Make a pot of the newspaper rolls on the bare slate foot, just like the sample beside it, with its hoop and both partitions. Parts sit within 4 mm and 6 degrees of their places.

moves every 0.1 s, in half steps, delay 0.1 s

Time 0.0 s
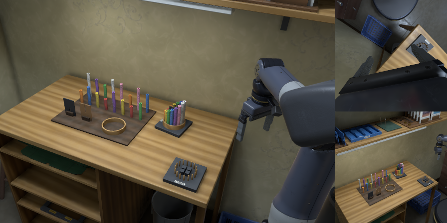C533 R578650448500600500414500449110e582578366

hold
R500494500
R500482500e500482500
R500468500e500464500
R502456499e500456500
R502446499e499458498
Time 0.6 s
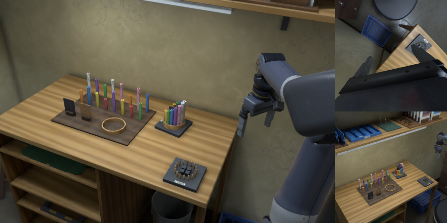C533 R578643448501600500414500449110e582572366

R500448500e499460498
R500460500e500460500
R500462500e500460500
R500462500e500458500
R500464500e500458500
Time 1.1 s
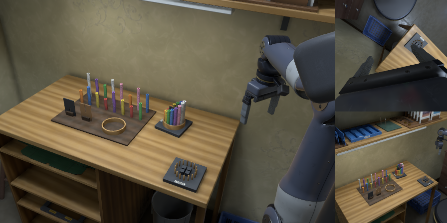C533 R578631448500600500414500449110e582560366

R502474499e501460502
R502488499
hold
hold
hold
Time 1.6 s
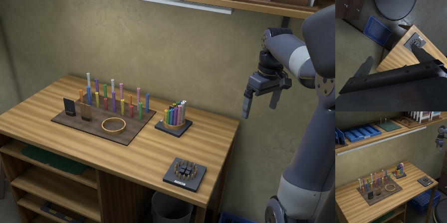C533 R578627448500600500414500449110e582555366

hold
hold
B501503498
B503507495
B505513492
B506518488
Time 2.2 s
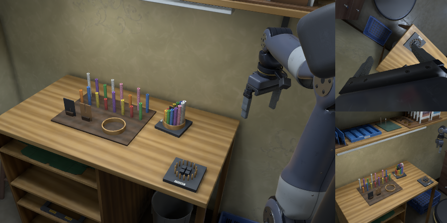C533 R576627448500600500414500450110e579555366

B508523485
B510528482
R498500501 B512533479
B514537475
B515541472
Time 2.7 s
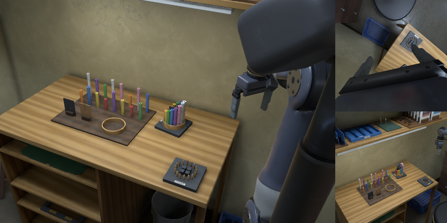C533 R567627446500600500410500456110e563555363

B517545469
B519549467
B520553465
B521556463
B522558461
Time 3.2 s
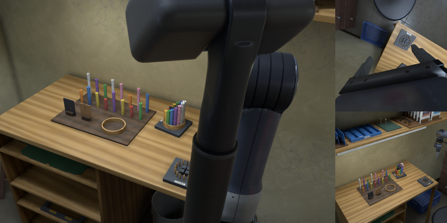C533 R550627443500600500405500468110e536555362

B523561460
B525563458
B526565456
B526566456
B526568455
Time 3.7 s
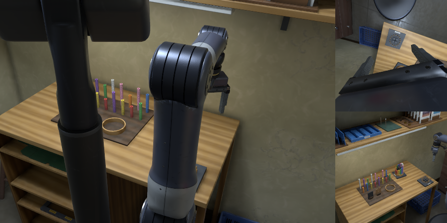C533 R528627444500600500401500484110e501555366

B526567455
B527569453
B527569454
B526567455
B526567455
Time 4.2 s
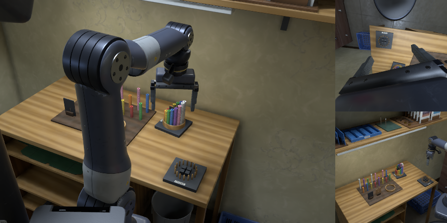C533 R505627448500600500400500502110e465555377

B526566456
B525563457
B524561459
B523559461
B522557462
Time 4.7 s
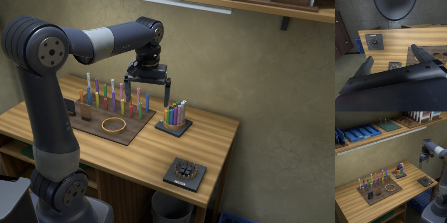C533 R485627456500600500402500518110e434555392

B520554464
B518549467
B517546469
B516543471
B514538475
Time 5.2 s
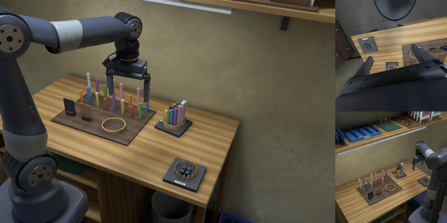C533 R471627464500600500405500530110e412555406

B513534478
B511529481
B509524484
B507519487
B505514490
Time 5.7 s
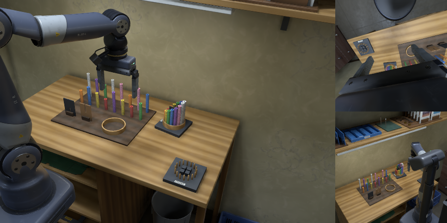C533 R464627469500600500407500536110e402555415

B503509494
hold
hold
hold
R500498504
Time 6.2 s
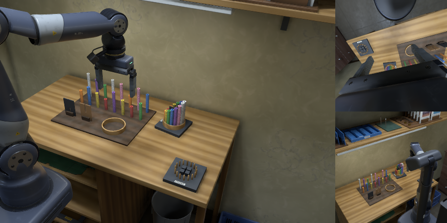C533 R462627470500600500407500538110e399555418

R496502512
R492526529500502500500
R489554548
R486574562500502500500
R483582565500504500500
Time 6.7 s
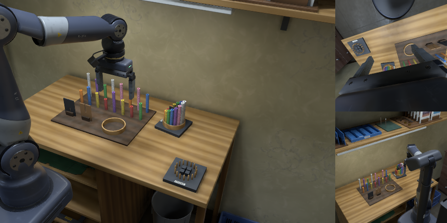C533 R460637480500600499408501539110e404556423

R482582568502504499500
R482582568503504501500
R483584569503504501500
R485586569500504500500
R485584569500504500500
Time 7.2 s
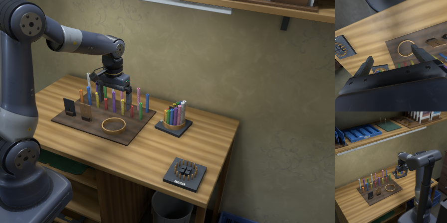C533 R455661499500600499409500542110e414560440

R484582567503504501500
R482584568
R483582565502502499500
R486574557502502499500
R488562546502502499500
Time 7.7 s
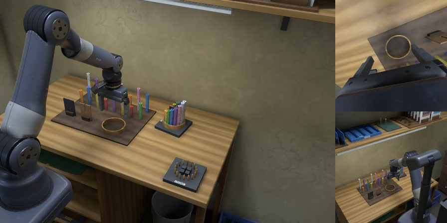C533 R451683517500600500411500545110e421571461

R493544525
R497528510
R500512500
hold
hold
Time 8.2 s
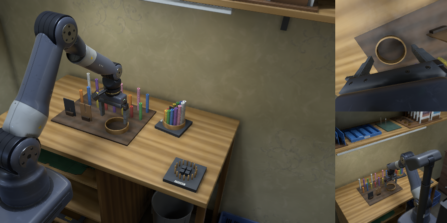C533 R450690521500600500411500545110e422575466

hold
hold
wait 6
R518498508500504500500
R539500517500506500500
R555508523500508500500
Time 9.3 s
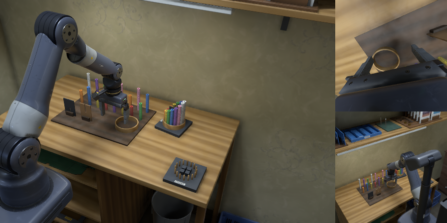C533 R453690522500600500412500547110e425576467

R558518526500510500500
R542526518500508500500
R520530507
R504518500
R500506500
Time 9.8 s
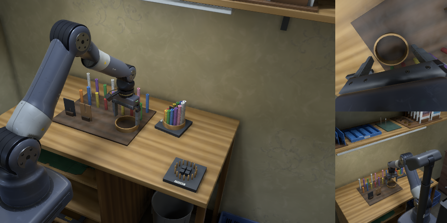C533 R463696527500600499414500552110e431584472

R499500498
hold
hold
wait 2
R499508498
R499520498
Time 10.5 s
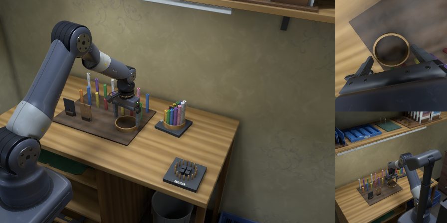C533 R463697527500600500414500552110e431584473

R499526498
R499524498
R500512500
hold
R499498498
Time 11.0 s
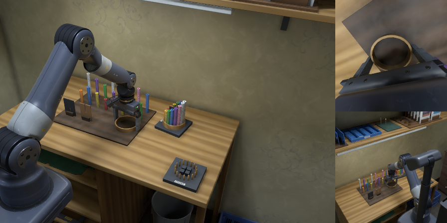C533 R463702527500600500414500552110e432586475

R499498498500500500491
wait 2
R501500497
hold
R499500498500500500497
R499500498500500500497
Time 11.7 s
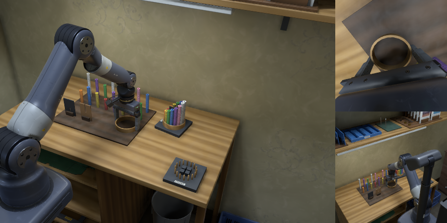C533 R463702527500600500414500552103e432586475

R499500498500500500497
hold
R499496498
R499484498
R504472494
R524476473
R546484447
R560486430
